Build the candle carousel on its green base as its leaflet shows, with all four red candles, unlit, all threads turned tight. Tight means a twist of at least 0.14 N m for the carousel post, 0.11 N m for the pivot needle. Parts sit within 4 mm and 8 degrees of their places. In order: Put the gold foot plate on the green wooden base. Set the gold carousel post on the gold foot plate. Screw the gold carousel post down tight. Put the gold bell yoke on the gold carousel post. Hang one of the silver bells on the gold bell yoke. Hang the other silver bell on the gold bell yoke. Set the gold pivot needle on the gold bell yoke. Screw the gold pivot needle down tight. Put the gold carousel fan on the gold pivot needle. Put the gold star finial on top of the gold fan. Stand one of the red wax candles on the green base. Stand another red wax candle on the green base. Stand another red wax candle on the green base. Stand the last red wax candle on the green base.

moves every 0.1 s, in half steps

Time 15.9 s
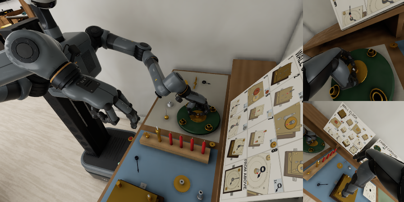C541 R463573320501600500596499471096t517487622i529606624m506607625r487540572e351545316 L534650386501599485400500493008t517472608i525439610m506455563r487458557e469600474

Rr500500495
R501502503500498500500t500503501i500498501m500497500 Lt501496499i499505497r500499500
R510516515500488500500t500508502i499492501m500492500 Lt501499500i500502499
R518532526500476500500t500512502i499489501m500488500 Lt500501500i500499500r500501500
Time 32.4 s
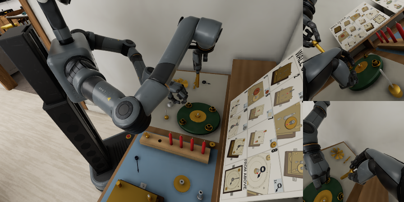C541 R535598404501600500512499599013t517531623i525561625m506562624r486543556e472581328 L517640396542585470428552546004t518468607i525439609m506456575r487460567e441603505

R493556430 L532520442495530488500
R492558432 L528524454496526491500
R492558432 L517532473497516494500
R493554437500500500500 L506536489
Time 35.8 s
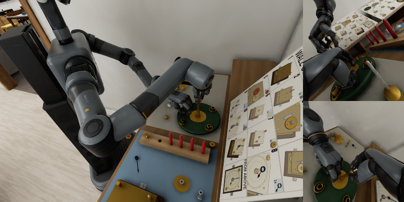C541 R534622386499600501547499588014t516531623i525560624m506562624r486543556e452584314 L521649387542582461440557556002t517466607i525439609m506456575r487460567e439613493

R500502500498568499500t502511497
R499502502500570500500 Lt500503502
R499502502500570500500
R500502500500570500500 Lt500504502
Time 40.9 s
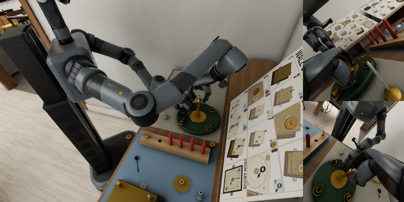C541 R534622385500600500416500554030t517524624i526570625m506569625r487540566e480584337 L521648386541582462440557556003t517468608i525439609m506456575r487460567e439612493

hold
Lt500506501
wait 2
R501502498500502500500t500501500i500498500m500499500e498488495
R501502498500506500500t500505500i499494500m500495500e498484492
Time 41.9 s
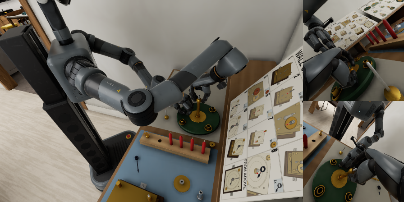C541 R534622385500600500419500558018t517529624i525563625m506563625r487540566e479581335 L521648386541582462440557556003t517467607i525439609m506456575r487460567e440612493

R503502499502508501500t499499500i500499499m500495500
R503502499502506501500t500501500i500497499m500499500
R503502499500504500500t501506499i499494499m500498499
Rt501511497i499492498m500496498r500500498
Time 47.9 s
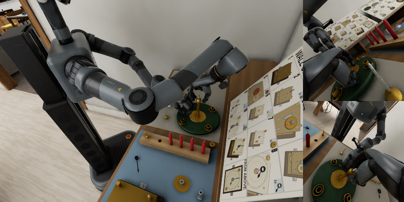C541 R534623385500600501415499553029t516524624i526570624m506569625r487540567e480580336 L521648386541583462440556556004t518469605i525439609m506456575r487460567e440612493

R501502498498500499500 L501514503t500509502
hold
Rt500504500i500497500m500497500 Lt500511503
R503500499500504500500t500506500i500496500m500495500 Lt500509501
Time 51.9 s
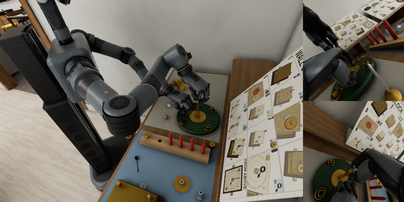C541 R534623385500600500574500432014t516532624i525563624m506561625r486543556e468575324 L521648386541583462440556556006t517470606i525439609m506456575r487460567e440612493

R501500498500496500500t500503499i500499499m500499499
R501500498500494500500t501500500i500501500m500500499
R501500498500494500500t500499500m500501500 Lt499508502
R501500498500494500500t500499500i500502500m500502500 Lt499510503
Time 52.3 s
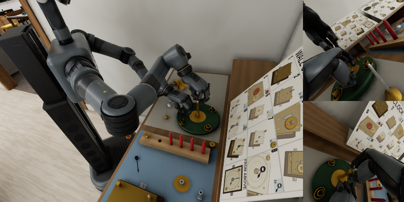C541 R534622385500600500576500435017t517530624i525564624m506562624r486543556e467574323 L521648386541583462440556556006t517470605i525439609m506456575r487460567e440612493

R500502500500462500500t500498500i500502500m500503500 Lt500507501
R501502498499420502500t500497500i500504500m500504500 Lt500507502
R501500498499400502500i500502500
R499500502502396501500i500499500 Lt500508501
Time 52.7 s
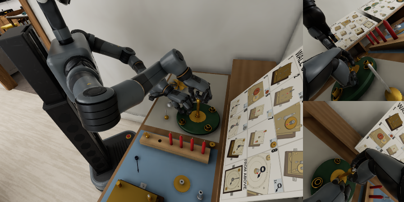C541 R534622385500600499598500478024t517527624i525568624m506566624r486543556e456558318 L521648386541583462440556556006t517470606i525439609m506456575r487460567e440612494

R499502502504404502500i500499500m500502500r500498504 Lt500508501
R502500501502416501500r500497506e463434514
R503500499502426501500i500501500r500498506 Lt500507502
R504500497502432501500r500499504 Lt499508502
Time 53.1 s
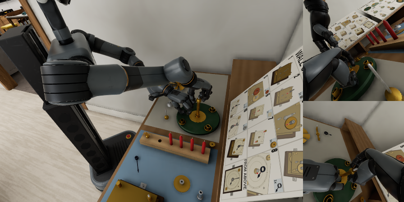C541 R533622385500600499591501542024t517526624i525567624m506568624r487540562e447542320 L521648386541583462440556556006t517470605i525439609m506456575r487460567e440612493

R505500496502436501500r500500504 Lt499509503
R504500500502438501500 Lt500507502
R502502501502436501500r500500502
R502502501500428500500r500500501
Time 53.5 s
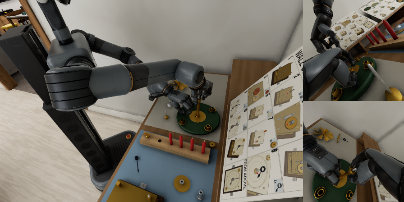C541 R534622385500600500561500579025t517526624i525568624m506568624r487540566e450547319 L521648386541583462440556556006t517470605i525439609m506456575r487460567e440612494

R502502501500420500500r500500501 Lt499509503
R502502501501412503500 Lt500507501
R502502501501402503500 Lt500508501
R502502501499394502500 Lt500507501
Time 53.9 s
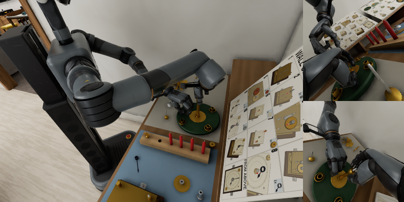C541 R534622385501600501500499600025t517526624i525568624m506568624r487540566e461562320 L521648386541583462440556556006t517470605i525439609m506456575r487460567e440612494

R502504501499392502500
R502504501497392501500e577564563 Lt500508502
R503504499497392501500 Lt499509503
R503502499497414501500 Lt500507501
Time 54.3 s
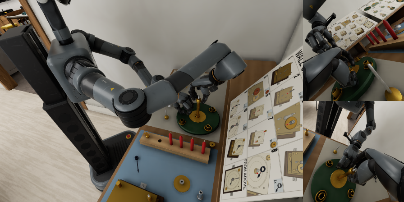C541 R534622385501600502426499568025t517526624i525568624m506568624r487540566e477576332 L521648386541583462440556556006t517471605i525439609m506456575r487460567e440612494

R501502498496460503500 Lt500507502
Lt499509503
R501502498 Lt500507501
R502502501498500499500 Lt500507501
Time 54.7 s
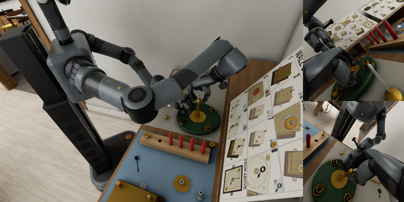C541 R534623385500600501416499554025t517526624i525568624m506568624r487540566e480578336 L521648386541583462440556556006t517471606i525439609m506456575r487460567e440612494

Lt500507501
Lt499509503
Rt500506499i500496500m500495500 Lt500507502
R501502498500504500500
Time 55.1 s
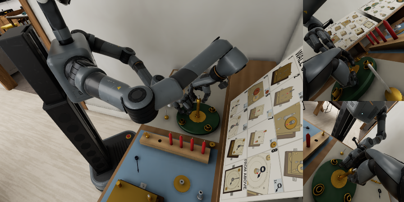C541 R534623385500600500416500554023t517527624i525567624m506567624r487540566e480578336 L521648386541583462440556556006t517471606i525439609m506456575r487460567e440612494

R503502499500508500500t500505500i500496500m500495500 Lt499509503
R502502501500508500500t500499500i500496500m500495500 Lt500507501
R500502500499506502500i500501500m500495500
R501502498499506502500t501502500i500499500m500500499 Lt499509502
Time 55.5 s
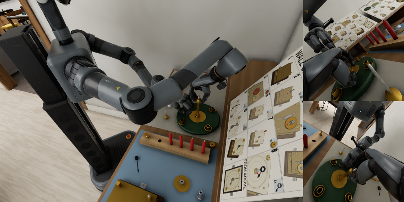C541 R534623385500600500418500558017t516528624i525563625m506561625r487540566e479578335 L521648386541583462440556556006t517470605i525439609m506456575r487460567e440612494

R503502499500506500500t501508498i500499499m500500499r500500499 Lt500508502
Rt501509498i500497499m500499499r500500497
Rt501506498 Lt500507501
Rt501506499m500497499r500500497
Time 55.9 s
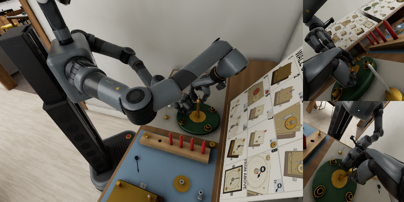C541 R534623385500600500420500560015t516531623i525563624m506562624r487540564e479578334 L521648386541583462440556556006t517471605i525439609m506456575r487460567e440612494

Rt501507498i500496499m500496498r500500497
R500500500500516500500t501508498r500500497
R500500500500558500500m500497499r500500497
R501500498500592500500r500500497e441456441
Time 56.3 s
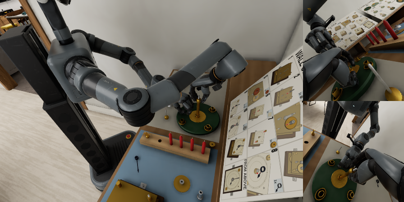C541 R534623385500600500433500575015t516531623i525563624m506561624r487540560e475576330 L521648386541583462439556556006t517470605i525439609m506456575r487460567e440611494

R501498498500606500500t501509498m500497499 Lt499508502
R500498500500606500500t502510498i500496499m500496499r500501498 Lt499509503
R500498500501606498500t502511497i500495499m500495498 Lt500507502
R500498500501602498500r500501499
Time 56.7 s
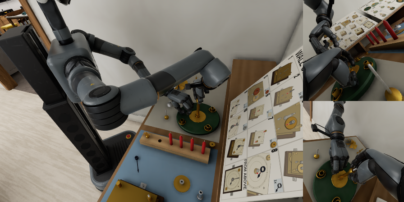C541 R534623385500600499507501600014t516532623i525563624m506562624r487541558e460561319 L521648386541583462440556556007t517471606i525439609m506456575r487460567e440611494

R500500500501592498500r500501499
R503500499499582497500t502510497i500494498r500501499
R503500499499574497500 Lt499509503
R503500499501568498500 Lt500507502
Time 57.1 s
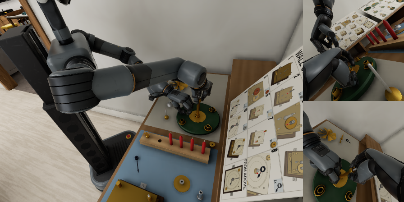C541 R534623385500600499565501576014t517532623i525564624m506561624r486542557e449546319 L521648386541583462440556556006t517470605i525439609m506456575r487460567e440612494

R502500501501562498500
R502500501500562500500 Lt500507501
R502500501500568500500 Lt499508501
R502500501501574498500 Lt499507501
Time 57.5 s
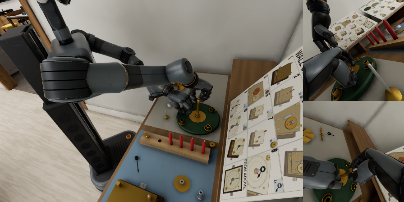C541 R533623385499600499593501536014t517532623i525563624m506561624r486542557e448542320 L521648386541583462440556556006t517470605i525439609m506456575r487460567e440612494

R502500501501578498500
R502500501501588498500 Lt499508502
R503498499499596497500e567628494 Lt500507501
R503498499498602499500
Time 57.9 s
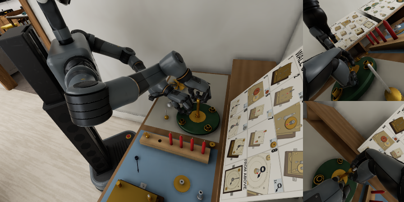C541 R533623385500600501596500471014t517532623i525563624m506561624r486542557e457560318 L521648386541583462440556556006t517470605i525439609m506456575r487460567e440612494

R504500502497594501500e584608539 Lt500507502
R501500503497556501500 Lt500508502
R502498501497518501500 Lt499509503
Lt499507502
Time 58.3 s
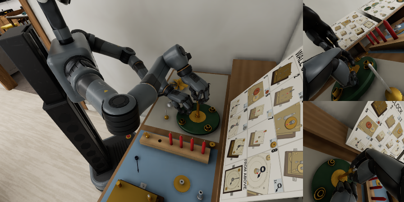C541 R533623385500600500574499432014t517531623i525563624m506560624r486542557e468575323 L521648386541583462439556556006t517471605i525439609m506456575r487460567e440611493

Lt499508502
Rt500509497i500496499m500498499 Lt500507501
R500498500500496500500t500503499i500498500m500499500
R500498500500494500500t500499500i500501500m500501500 Lt500508502
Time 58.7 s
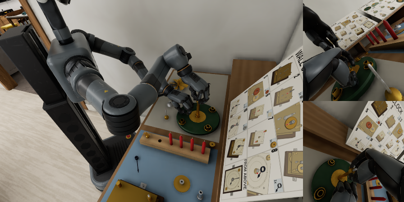C541 R533623385500600500575499433015t516531623i525563624m506561624r486542557e468574323 L521648386541583462440556556006t517471605i525439609m506456575r487460567e440611493

R501500498502494501500t500499500i500501500m500501500 Lt500507502
R501500498502492501500t500498500i500502500m500502500 Lt500508502
R502502501500458500500t500498500i500502500m500503500
R503502499500418500500t500497500i500503500 Lt499509503
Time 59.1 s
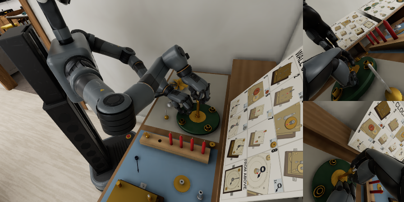C541 R534623385500600500584500446019t516528623i525566625m506563624r486542557e464570321 L521648386541583462440556556006t517471605i525439609m506456575r487460567e440611493

R499502497501400503500t500498500i500501500 Lt500507501
R498502499501396503500i500499500
R501500503502406501500i500499500m500502500r500499504
R502500501502418501500i500501500r500499505
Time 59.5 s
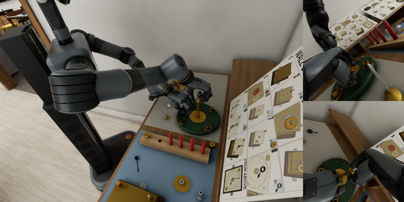C541 R533623385499600499599501517022t516527623i525566625m506565624r487542557e449545319 L521648386541583462440556556006t517470605i525439609m506456575r487460567e440612493

R503502499502426501500i500501500m500502500r500499505 Lt500507502
R504502497503432499500r500499505 Lt499508502
R505500498503436499500r500499504 Lt499508503
R505500498502438501500r500499503 Lt499509503
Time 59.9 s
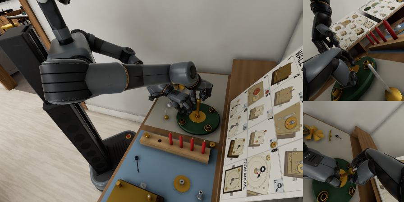C541 R534623385500600500577500564024t516527623i525567625m506567624r487540564e448543320 L521648386541583462440556556006t517470605i525439609m506456575r487460567e440612493

R503500499501436503500r500500502 Lt500507501
R502502501499428502500 Lt500507501
R501502503500420500500r500500501
R501502503501412503500
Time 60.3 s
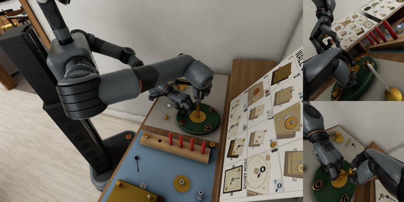C541 R534622385501600500534500594024t516527623i525567625m506567624r487540566e454553318 L521648386541583462440556556006t517470605i525439609m506456575r487460567e440612493

R502502501501400503500
R503502499499392502500m500501500e578588536
R503504499499392502500 Lt500508502
R502504501497392501500 Lt499509503
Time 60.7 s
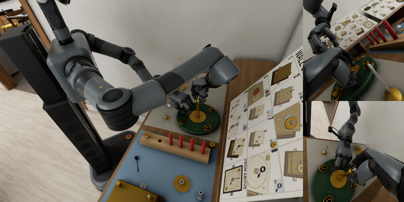C541 R534622385501600501458499591024t516527623i525567625m506568624r487540567e469571325 L521648386541583462440556556006t517471605i525439609m506456575r487460567e440611494

R500506500497392501500 Lt500507502
R500502500496418503500
R502502501496464503500
R501502498497492501500 Lt499509503
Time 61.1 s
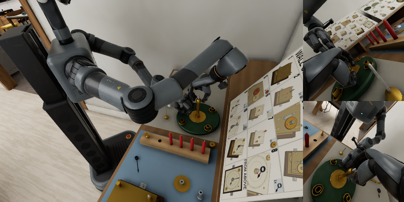C541 R534623386500600501416499554024t516527623i525567625m506568624r487540567e480578336 L521648387541583462439556556006t517470605i525439609m506456575r487460567e440611493

Lt500507501
Lt500507501
R503502499498502499500t500505500i500495500m500496500 Lt500507501
R503502499498506499500
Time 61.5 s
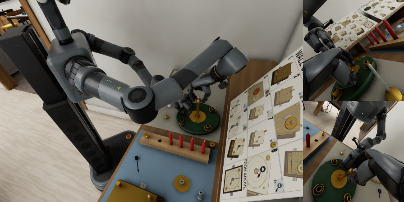C541 R534623385500600500416500554023t516527623i525566625m506567624r487540567e479578335 L521648386541583462440556556006t517470605i525439609m506456575r487460567e440611493

R503502499500508500500i500495500m500496500
R502502501500506500500t500499500i500499500m500496500 Lt499508502
R502502501499506502500m500496501 Lt500507501
R503502499499506502500m500496501 Lt500507502
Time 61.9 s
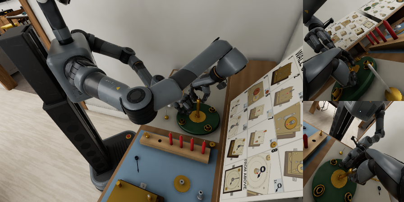C541 R534623385500600500419500558018t516529624i525563625m506562625r487540567e479578335 L521648386541583462440556556006t517471605i525439609m506456575r487460567e440612493

R503502499500506500500t501501500i500499500m500500499 Lt500508502
Rt501505499i500497499m500499498
Rt501509498i500495499m500497498r500500497 Lt499509503
Lt500507501
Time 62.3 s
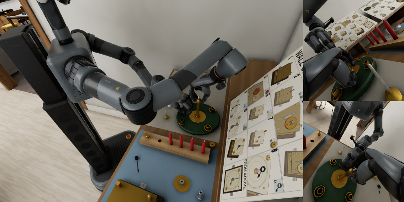C541 R534623385500600500420500560015t517530623i525563625m506561624r487540566e479578334 L521648386541583462440556556006t517471605i525439609m506456575r487460567e440612493

Rr500500497 Lt500507502
R500500500500524500500i500495498r500500497e488486484 Lt500507501
R501500498500566500500r500500497 Lt499509503
R501500498500596500500m500497499r500500497 Lt499507501
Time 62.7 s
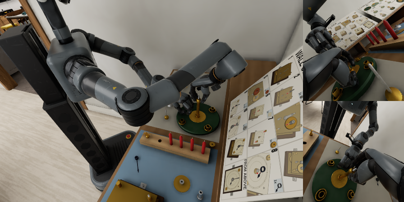C541 R534623385500600499436500577015t516531623i525563624m506561624r487540562e475575330 L521648386541583462440556556006t517471605i525439609m506456575r487460567e440611493

R501500498501606498500 Lt499507502
R501498498501606498500t502509498i500494499m500496499r500501497
R500498500500608500500t502510497m500495498
R500500500501600498500i499493498r500501498 Lt499509503
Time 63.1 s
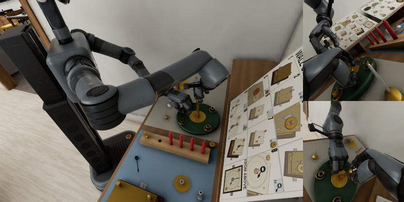C541 R534623385499600499511501599014t516531623i525563625m506561624r487541558e459560319 L521648386541583462440556556006t517471606i525439609m506456575r487460567e440611493

R501500498501588498500r500501499 Lt500507501
R501500498501580498500r500501499
R501500498501572498500r500501499e465454506
R500500500500566500500
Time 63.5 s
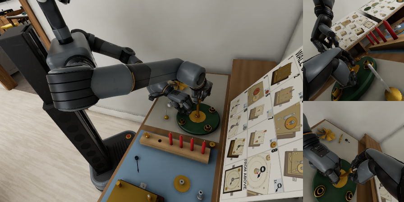C541 R534623385500600500567500575014t517532623i525563625m506561624r487542557e449545319 L521648386541582461440557556006t517470605i525439609m506456575r487460567e440612493

R500500500500564500500
R500500500498564499500
R499500502499570497500 Lt499509503
R501500503499574497500 Lt500507502
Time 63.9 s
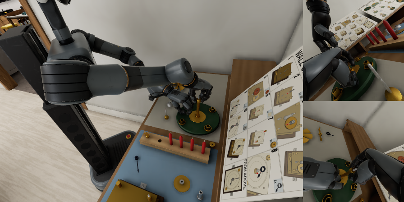C541 R533623385499600500594501533014t516532623i525563625m506561624r486542557e448543320 L521648386541583462439556556006t517471605i525439609m506456575r487460567e440611494

R502500501501582498500
R503500499501592498500
R503498499498600499500
R503498499498606499500e588634527 Lt500507501
